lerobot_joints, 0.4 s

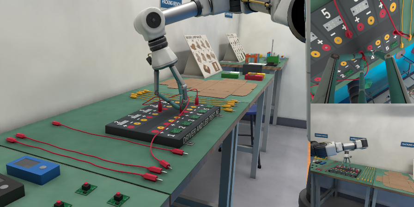R joints 119 52 -121 104 -75 93 16, 432 -271 853, -30 -17 -94, -81 -47 35, 11, tips 0 -7 196, 13 6 198, -13 6 198. Torso joints 252. Base. Camera 96 605 1102, 43 -87 -25, -90 -44 1
{"j1.pos": 118.9, "j2.pos": 52.2, "j3.pos": -121.5, "j4.pos": 103.7, "j5.pos": -74.8, "j6.pos": 93.2, "j7.pos": 15.6, "grip.pos": 6, "thumb_x.pos": 0.0, "thumb_y.pos": -7.0, "thumb_z.pos": 196.0, "index_x.pos": 13.1, "index_y.pos": 5.5, "index_z.pos": 198.4, "middle_x.pos": -13.2, "middle_y.pos": 6.1, "middle_z.pos": 198.3, "t1.pos": 252.2, "forward.pos": 0.0, "left.pos": 0.0, "turn_left.pos": 0.0}

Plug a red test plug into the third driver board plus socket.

{"j1.pos": 122.4, "j2.pos": 67.4, "j3.pos": -118.5, "j4.pos": 117.7, "j5.pos": -83.5, "j6.pos": 83.1, "j7.pos": 17.3, "grip.pos": 7, "thumb_x.pos": 0.0, "thumb_y.pos": -15.1, "thumb_z.pos": 199.0, "index_x.pos": 10.1, "index_y.pos": 5.5, "index_z.pos": 199.5, "middle_x.pos": -10.0, "middle_y.pos": 6.0, "middle_z.pos": 199.3, "t1.pos": 252.1, "forward.pos": 0.0, "left.pos": 0.0, "turn_left.pos": 0.0}
